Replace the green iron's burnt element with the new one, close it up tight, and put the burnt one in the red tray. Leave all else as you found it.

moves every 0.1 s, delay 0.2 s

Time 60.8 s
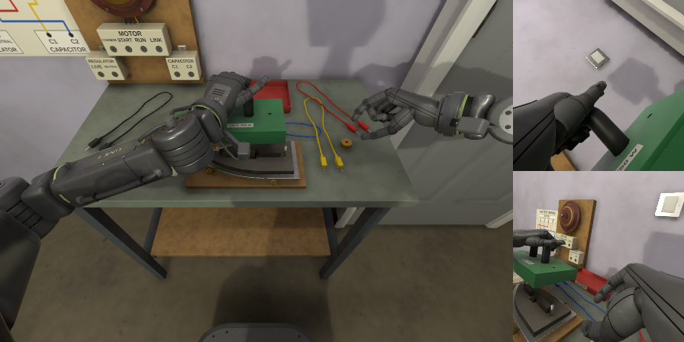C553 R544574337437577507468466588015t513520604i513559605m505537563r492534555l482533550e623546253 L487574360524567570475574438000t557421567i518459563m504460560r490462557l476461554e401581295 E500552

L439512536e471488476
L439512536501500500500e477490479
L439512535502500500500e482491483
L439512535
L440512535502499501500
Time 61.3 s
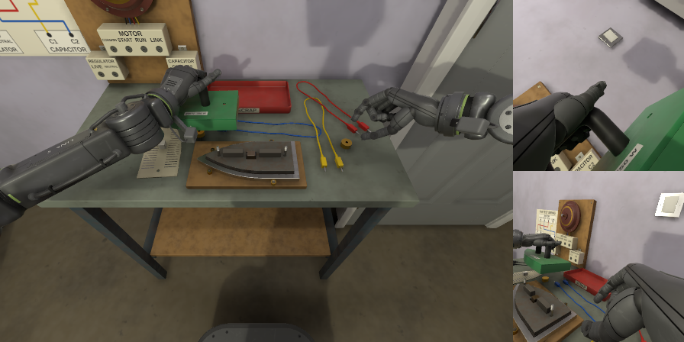C553 R545574337437577507468466588015t513520604i513559605m505537563r492534555l482533550e623546253 L462579376524566571474575439000t557421567i518459563m504460560r490462557l476461554e387576285 E500552

L440511536
L440512536502500501500
L440511536502500501500
L440512535
L442512534501499501500
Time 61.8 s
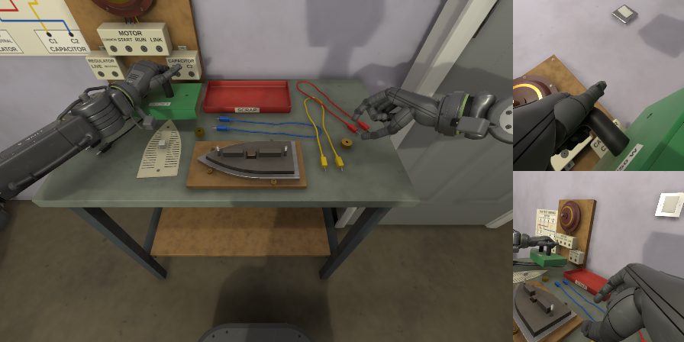C553 R545573337437577507468466588015t513520604i513559605m505537563r492534555l482533550e623546253 L437584392523564573473576441000t557421567i518459563m504460560r490462557l476461554e383574281 E500552

L447513531501499501500
L455515527
L467520519501500501500
L479524512
L490524505
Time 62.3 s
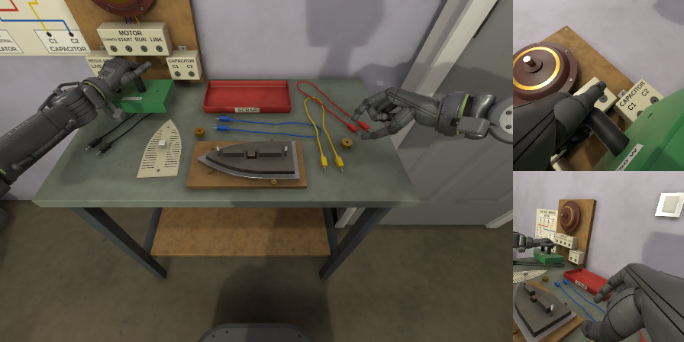C553 R545573337437577507468466588015t513520604i513559605m505537563r492534555l482533550e623546253 L414591406523563574473577443000t557421567i518459563m504460560r490462557l476461554e387572287 E500552

L496520501
L499512499500499500500
hold
hold
L501500499
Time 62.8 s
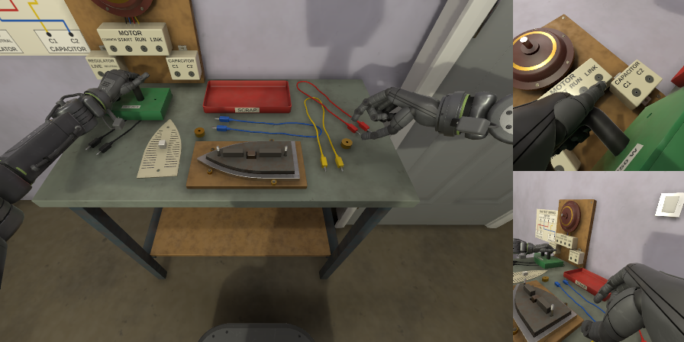C553 R545573337437577507468466588015t513520604i513559605m505537563r492534555l482533550e623546253 L410599408523563574473578443000t557421567i518459563m504460560r490462557l476461554e392576290 E500552

hold
Li500501495m500500495r500500496l500500498
Li500500499m501500500r500500501l500500501
Li500497508m500494515r500495515l500498507
Li501486519m500481527r499484525l499489518
Li501482519r499480524
Li501484514m499485513
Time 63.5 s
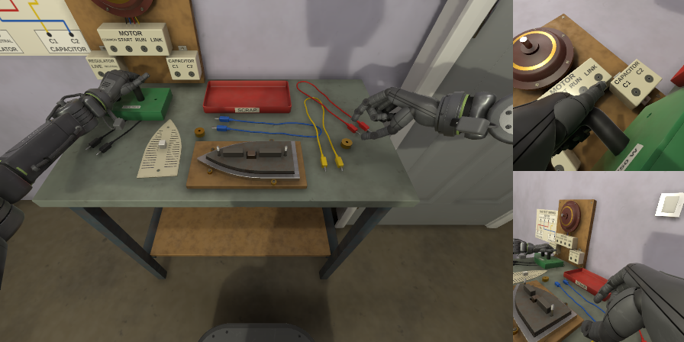C552 R545573337437577507468466588015t513520604i513559605m505537563r492534555l482533550e623546253 L410599408523563574472577443000t556421567i518459565m505460564r490462561l476461556e392576290 E500552

Li500489506m501490506r500491505l499493504
Li500495502m500494503
hold
hold
hold
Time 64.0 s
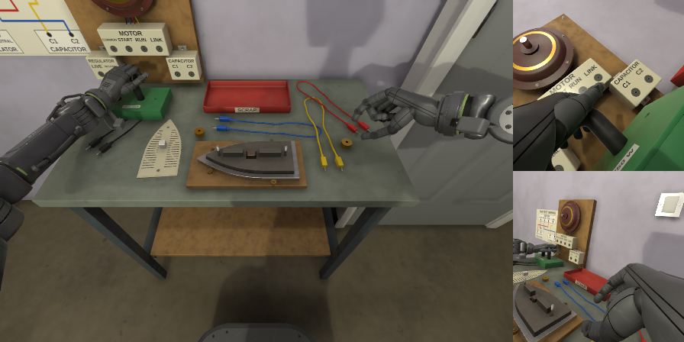C552 R545573337437577507468466588015t513520604i513559605m505537563r492534555l482533550e623546253 L410599408522563574472577443000t554419567i519439585m504438590r489442585l474448573e392576290 E500552

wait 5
Lt500501500
hold
hold
hold
Lt499500500
hold
hold
L500494500
L500486500t501500500
L500473499
L501462498t501500500
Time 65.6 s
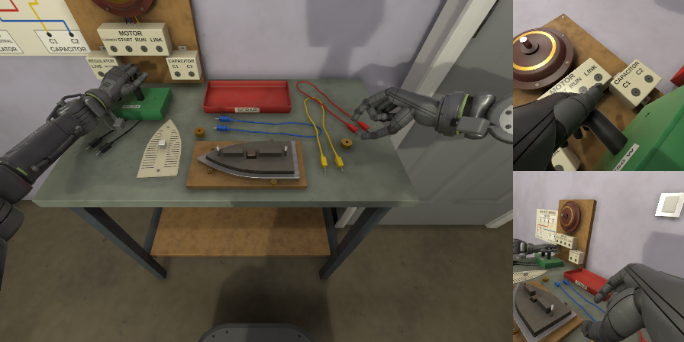C552 R545573337437577507468466588015t513520604i513559605m505537563r492534555l482533550e623546253 L410599408522563574473577443000t553420567i519438585m504437590r489441585l474447573e392576290 E500552

L508454493496499499500
L516455488489498497500
L523460482482497496500
L526468477478496494500
L523474476478495494500
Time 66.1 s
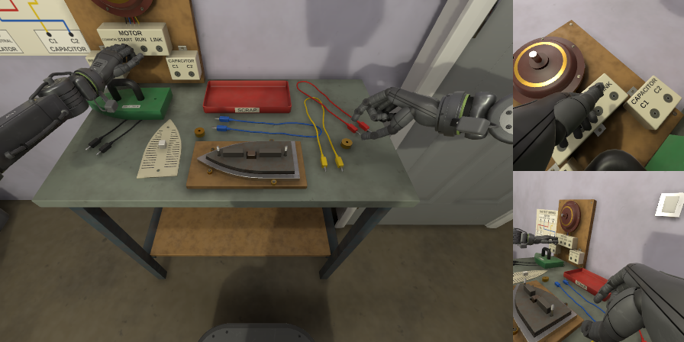C553 R545573337437577507468466588015t513520604i513559605m505537563r492534555l482533550e623546253 L414583406523568570474574437000t554420567i519438585m504437590r489441585l474447573e385558289 E500552

L518480477479495495500
L511484482483495497500
L504489489
L500494494
L500498497498500500500
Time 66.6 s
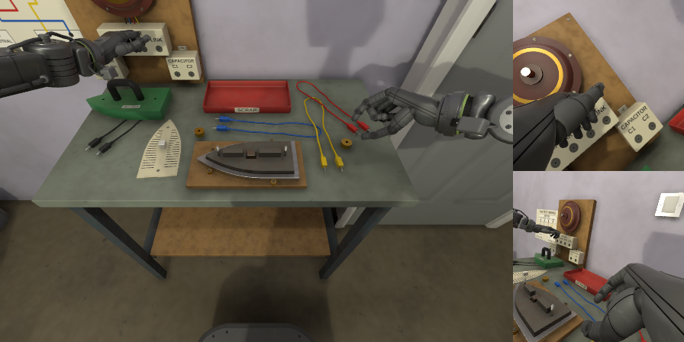C553 R544573337437577507468466588015t513520604i513559605m505537563r492534555l482533550e623546253 L423574397525583550484555418000t554420567i519438585m504437590r489441585l474447573e388528288 E500552

hold
L500500499
hold
hold
Lt504505503i499499504m500501500
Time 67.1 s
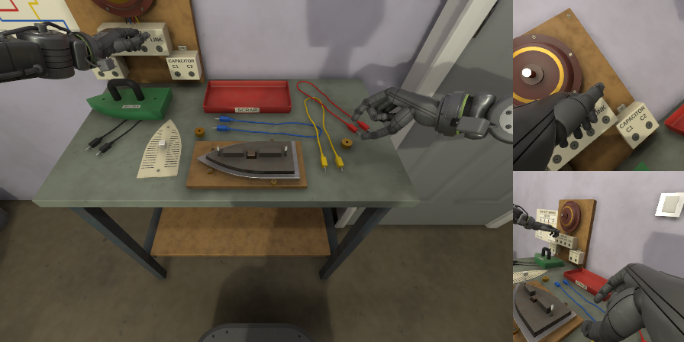C553 R545573337437577507468466588015t513520604i513559605m505537563r492534555l482533550e623546253 L423573397525584548485552416000t554420567i519438585m504437590r489441585l474447573e389526288 E500552

Lt511526517i498492514m500507496r500505498l500502500
Lt500552532i495481519m500520485r500513492l502509496
Lt472573534i495476513m501524477r502522479l505515488
Lt452568521i496485505r502520475l507517481
L500499499t461545506i498492499m500508489r502511482l507512483
Li499498499m501503494r501503491l505505489
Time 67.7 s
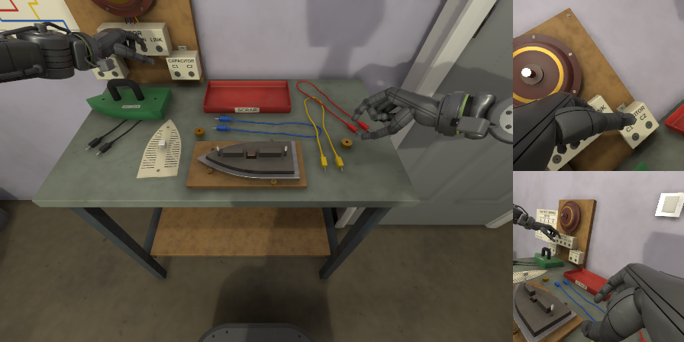C553 R545573337437577507468466588015t513520604i513559605m505537563r492534555l482533550e623546253 L423573397525584548484552416039t538489605i514413604m504460569r491462567l477462562e389526288 E500552

Lt491508498m501501495r500501495l502501494
Lt494503499
hold
hold
hold
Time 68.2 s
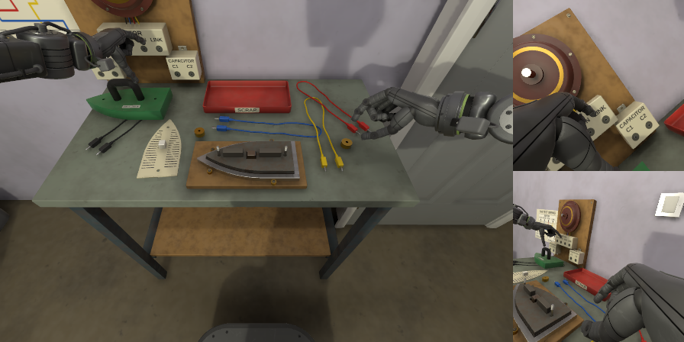C553 R545573337437577507468466588015t513520604i513559605m505537563r492534555l482533550e623546253 L423573397525584548484552416061t514510603i513412604m505463562r491466556l482467550e389526288 E500552

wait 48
R494501500499502499500 L508501492498499500500t499493502i499506502
R488504501497503498500 L516503485496499499500t499487502i499514502
R480507502496505496500 L526506476493498498500t500484501i500517501
R475508503495507494500 L533508470491498498500
R470510504494508493500 L540510464488498497500t500492499i500510500
R466511505493510492500e484480539 L545511460487498497500t500490499i500512500e506485497
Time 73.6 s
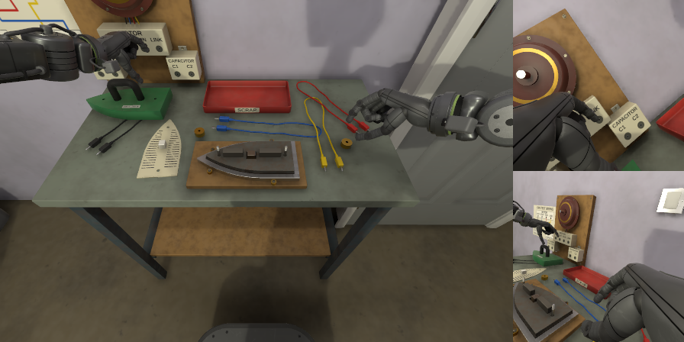C553 R540575338439579506470470591015t513520604i513559605m505537563r492534555l482533550e622544258 L429574392525586544487548414039t513497605i513427605m506463562r491466556l482467550e389521287 E500552

R462513506492511491500 L547513457486497497500t500487500i500512500e503493499
R459514507492512491500 L548513456486497497500t500489500i500505500e500501501
R456514508492513491500 L548514456485497496500t500497500i500505499e499508504
R456514508492513491500 L549513456485498496500t502481495i503522493m500500499r500500498l500500498e499515508
R457514508492513491500 L549513456485498496500t500498500i500501500m500500501r500500499l500501500e500519511
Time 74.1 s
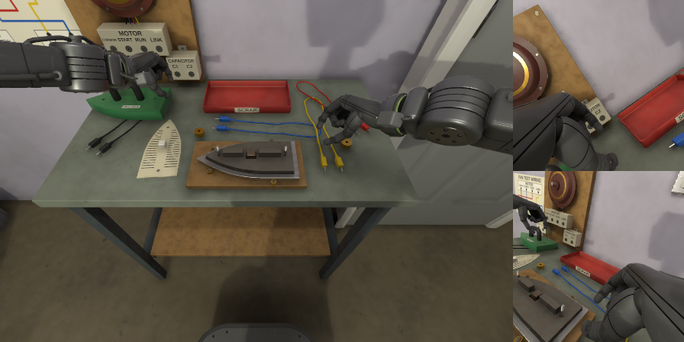C553 R527581340449586505479482596015t513520604i513559605m505537563r492534555l482533550e616538272 L446579376527591531492534406019t513483604i513440605m506463562r491466556l482467550e390518286 E500552

R460514506492512491500 L549512456486498497500t501487497i502511497m500500499r500500499l500500499e505517515
R465515505493511492500 L548512456486498497500t499507502i498489503m500500501r500500501l500500501e512509517
R471518504494509492500 L547513458487498497500e519502519
R480521503496506495500 L543516462487498496500e522499519
R487521501 L536519468489498497500
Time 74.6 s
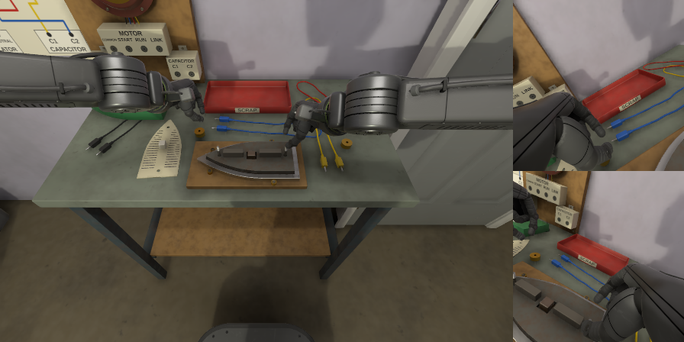C553 R509588344462593502497497600015t513520604i513559605m505537563r492534555l482533550e595532296 L469586356531595511497512401006t513474603i514448604m506463562r491466555l482467550e393524291 E500552

R494520500 L525523477492498498500
R497518499 L515526486
R499515499500500500500 L507525493
R500511499 L503520497
hold
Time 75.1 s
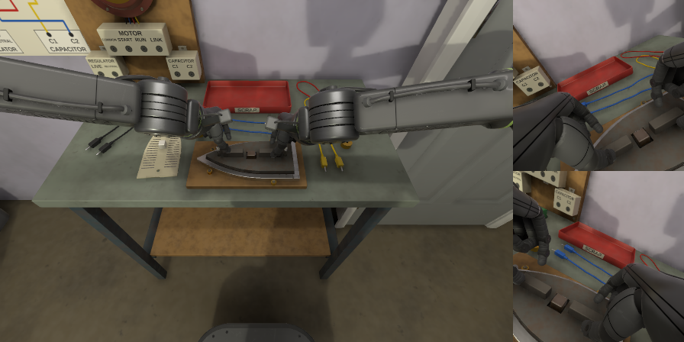C553 R505596345465594500500500600015t513520604i513559605m505537563r492534555l482533550e590535300 L480593345533594500500500400014t513480604i512442605m506463563r491466556l482467550e399526297 E500552

L500505499
Rr500500501
hold
hold
Rt500504500i500497500 Lt500495500i500504500
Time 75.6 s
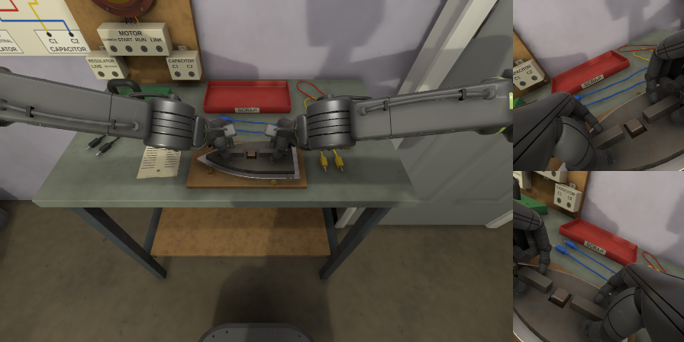C553 R505599345466594500500500600015t513520604i513559605m505537563r492534555l482533550e590537301 L481599345534594500500500400015t513480604i512442605m506463563r491466556l482467550e400529299 E500552

hold
Ri500497500 Lt500495500i500504500
Rt500503500i500497500 Lt500496500i501505500
Rt500503500i500497500 Lt500496500
Ri500497500 Lt500496500i501505500
Rt500503500i500496500 Lt500496500i499500500
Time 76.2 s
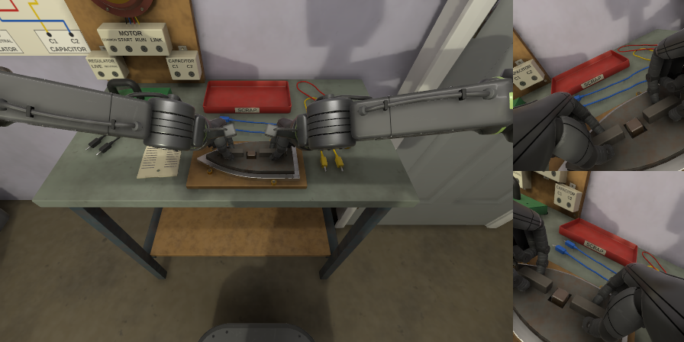C553 R505599345466594500500500600008t513525604i513555605m505537563r492534555l482533550e590536301 L481599345534594500500500400005t513473605i513448605m506463563r491466555l482467550e400529299 E500552

Rt500503500 Lt500495498i500506498
Rt500503500i500496500 Lt502484494i503517494m500500497r500500498l501500498
Rt500499500i500499500 Lt503475488i505526487
Rt500509497i501490497m500500499r500500499 Lt503473487i505527486r500500498
Rt502520492i503480491m500500497r500500498l500500498 L500499499t503473487i505527486m500500497r500500498l501500498
Rt503527487i505474486 Lr500500498
R500500499m500500497r500500498 Lm500500497r500500498l501500498
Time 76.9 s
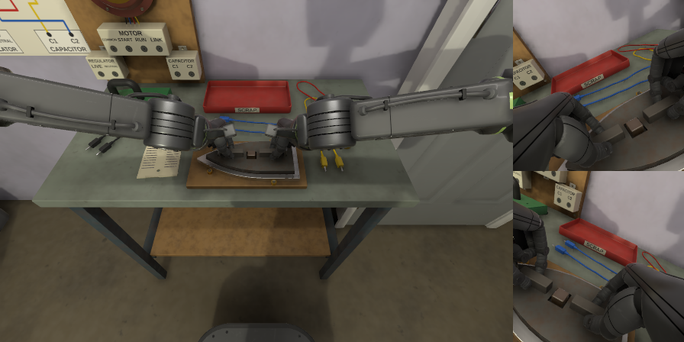C553 R505599345466594500500500600003t513528604i513550605m505537562r492534555l482533550e590537300 L481599345534594500500500400001t513471604i514450605m506463560r491466554l482467548e400529299 E500552

R499498499t502526488i502475487m500500497r500500498l501500498 L500498499m500500497r500500498l500500498
R500495499t503526488r500500498 L500495499
R500492499m500500497r500500498l501500498 L500492499m500500498r500500498l500500498
R500490499 L500490499m500500498r500500498
R500490499m500500497r500500498l500500498 L500490499
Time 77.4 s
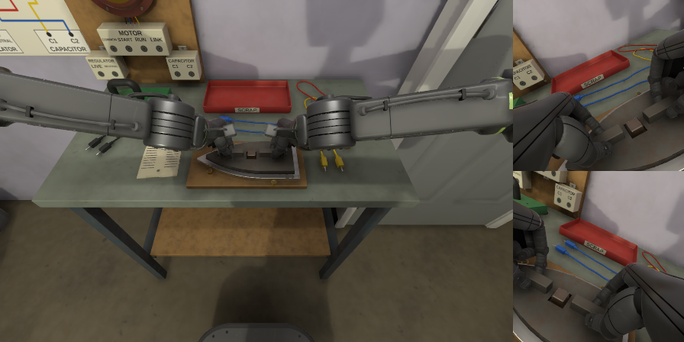C553 R505598344466594500500500600002t513529604i514549605m505537558r492534552l483533547e590536300 L481599344534594500500500400001t513471604i513450605m506463556r492466551l482467545e400529299 E500552

hold
L500496499m500499498r500499498l500499499
R501497499m500501498r500501498l500501499 L500497499
hold
hold
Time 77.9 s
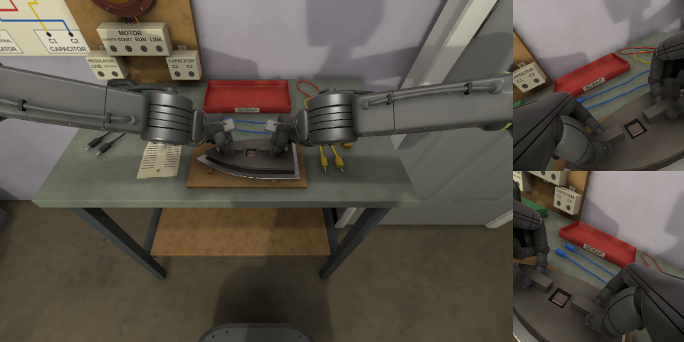C553 R505596344465594500500500600002t512529604i513549605m505537555r492534549l483533545e591535300 L481596345534594500500500400001t513470604i513450605m506462553r492466549l482467544e399528298 E500552

hold
Rr499501499l500501499
R501498499 L500499498
hold
hold
R501498498
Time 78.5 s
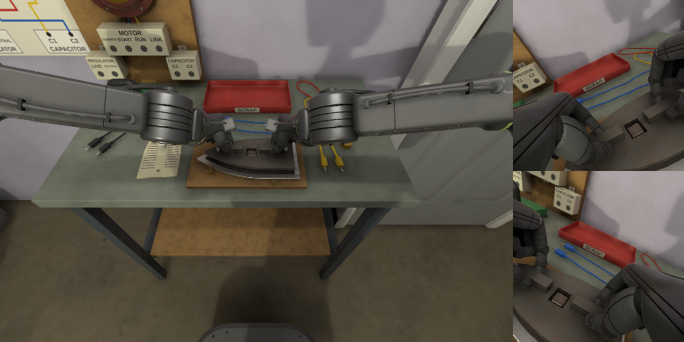C553 R505596344465594500500500600002t512529604i513549605m505538553r491535547l482535543e591535300 L481596344534594500500500400002t513470604i513450605m506462552r492466548l482466543e399527298 E500552

hold
L500498499
hold
R501496499 L500497499
R501490499 L500491499501501499500e501494498
R500482499501500499500 L500483498
R500474498 L499475498
R500469498502500499500e499481495 L500470498501500499500
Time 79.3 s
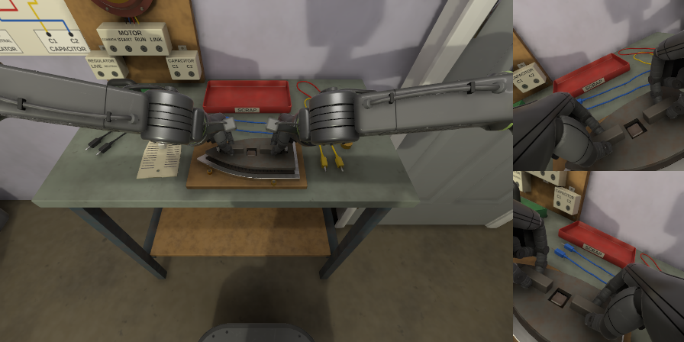C553 R505595344465594500500500600002t513529604i513549605m505538553r491535547l482535543e591535299 L481595344534594500500500400002t513470604i513450605m506462552r492466548l482466543e399527298 E500552

R502466498501500499500 L502468498501500499500
R507467497 L507468497
R522476494 L521476494e516484504
R538487491 L537487491e531487515
R551499488 L550500489e545493524
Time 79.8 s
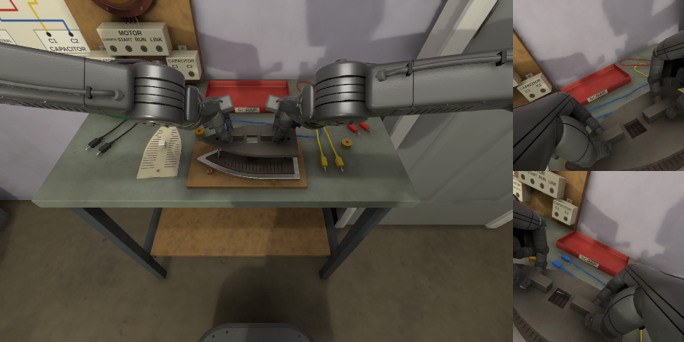C553 R506584344467594501500499600002t512529604i513549605m505538553r491535547l482535543e592528297 L482584344535594501500501400002t513470604i513450605m506462552r492466548l482466543e399521294 E500552

R558507487 L557507487e551498527
R559511486 L559512486e555501526
R559512486 L559513486
R558512486 L558514486
R559513486 L558513486
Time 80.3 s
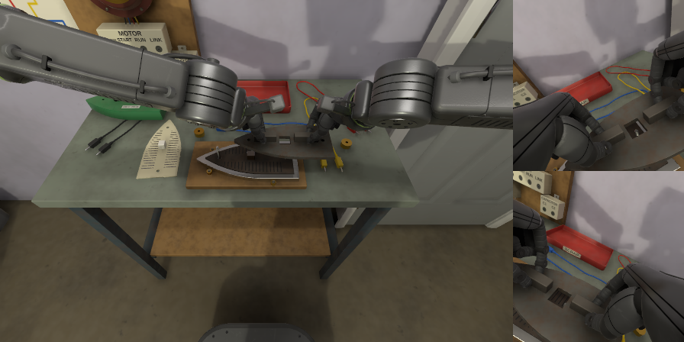C553 R525583340467594501500499600002t513529604i513549605m505538553r491535547l482535543e607531282 L501583340535594501500501400002t513470604i513450605m506462552r492466548l482466543e415518303 E500552

R558513486 L558513486e560510513
R558513486 L559513486e562511509
R558512486 L558513486e560515506
R557512487 L557514486e554529507
R550517488 L550517487e544543508
